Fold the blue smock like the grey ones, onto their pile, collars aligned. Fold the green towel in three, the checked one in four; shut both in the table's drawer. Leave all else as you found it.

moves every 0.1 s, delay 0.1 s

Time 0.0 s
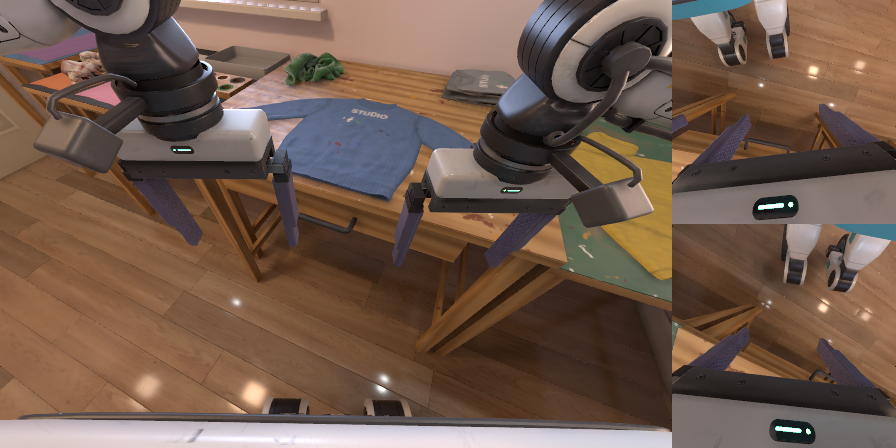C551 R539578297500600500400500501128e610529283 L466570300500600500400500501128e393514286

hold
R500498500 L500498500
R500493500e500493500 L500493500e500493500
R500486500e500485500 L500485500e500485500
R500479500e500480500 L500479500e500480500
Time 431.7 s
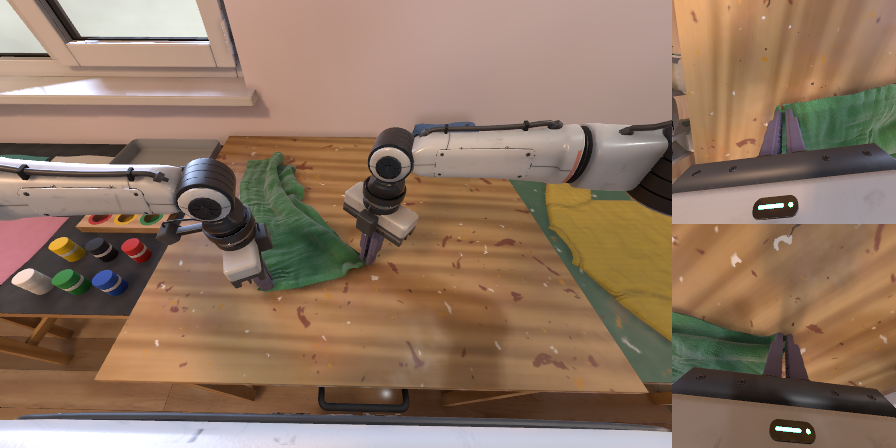C550 R516618322496600496573500432006e587535298 L462618307505600501467501594007e388535286

hold
R500499501 L499498502
R499493502 L498493503
R498487503 L499487504
R498482503500500500495 L499483504
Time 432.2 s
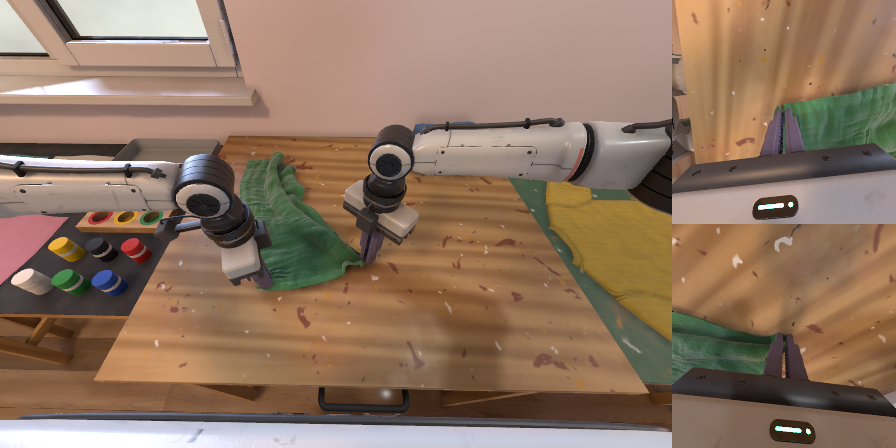C551 R516617322496600496573500432006e587534297 L462617307505600501467501594005e388535285

R499483503 L499483503
R499488502 L500487503
R499494501 L500493501
hold
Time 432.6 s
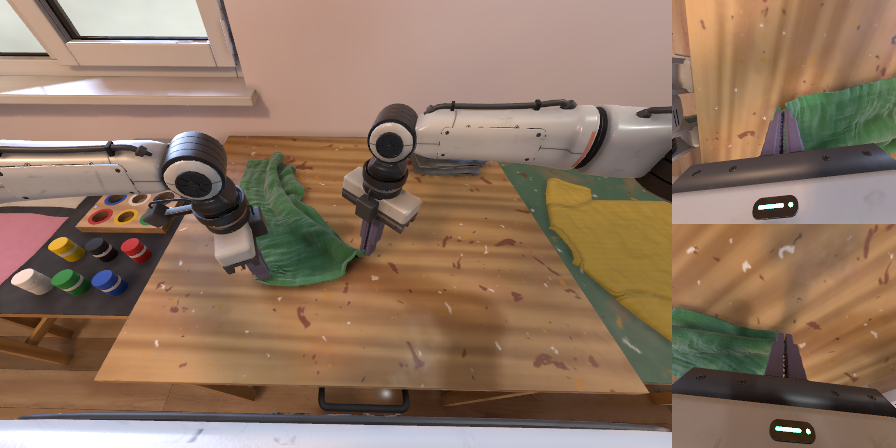C550 R515610323496600496573500432003e587532297 L462610309505600501467500594004e387532285

hold
R500500500
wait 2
R500497502501502500500 L500497503501501501500
R501493504502504500500 L500493507502502501500
R503488507503505500500 L500488510503502501500
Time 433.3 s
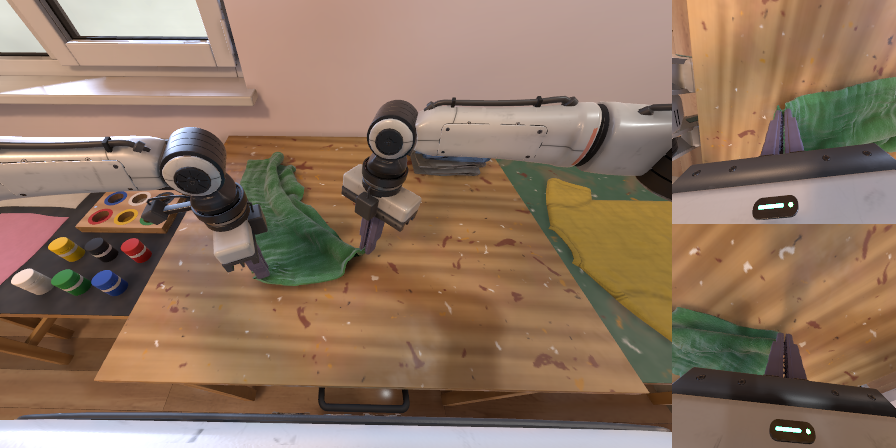C551 R515609323496600497572500431003e587531297 L462609309505600502467500595004e388531285

R503484509504507501500e503487498 L499485512503503502500
R503480511505510501500 L499480516504504503500
R504477513506511500500 L500476519505504503500
R505473515507513500500 L500473522506505504500e507483504
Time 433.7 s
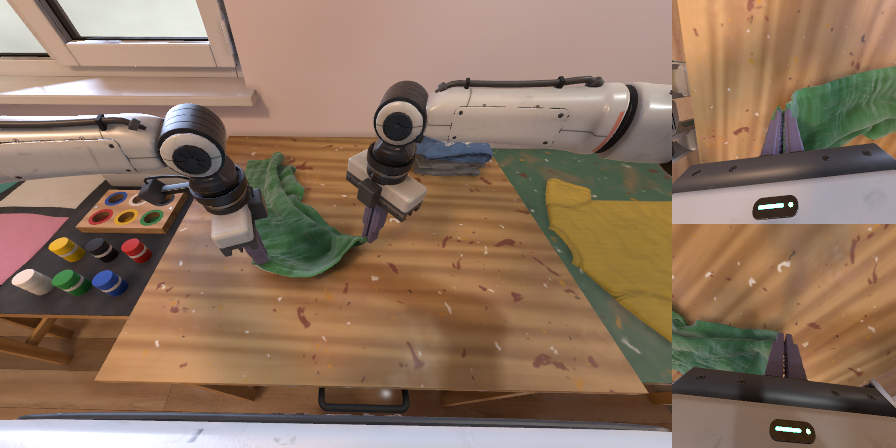C551 R516602327495600503564505424003e588526296 L461603315502600507472494596004e389528286

R505469518508514501500 L500469525507506504500e509481504
R505467519509514501500 L499467526507506504500e509481503
R505467519509514501500 L500468527508505503500
R505467520509512502500 L501468528509505502500
